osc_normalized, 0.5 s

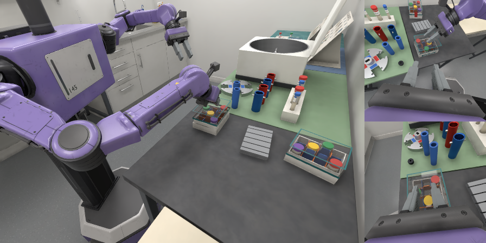R 575 139 108, 21 68 -71, 96 -29 0, 31. L 431 289 235, 50 -50 -71, -70 -71 0, 36. Camera 643 -482 482, -25 76 -61, 96 26 -6

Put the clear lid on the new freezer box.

[0.001, 0.000, -0.076, 0.000, 0.000, 0.000, 1.00, 0.000, 0.000, 0.000, 0.000, 0.000, 0.000, 0.23]
